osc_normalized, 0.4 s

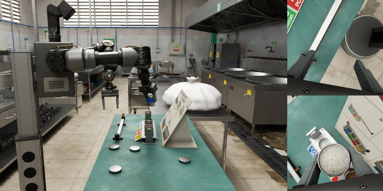R 628 29 212, 38 32 -87, 65 -76 0, 53. L 377 134 152, -2 -26 -97, -100 6 0, 80. Base. Camera 57 -1423 543, 33 92 -19, 94 -34 0

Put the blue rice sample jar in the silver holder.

[0.056, 0.377, -0.491, 0.000, 0.000, 0.000, 0.21, 0.000, 0.000, 0.000, 0.000, 0.000, 0.000, -0.45, 0.000, 0.000, 0.000]
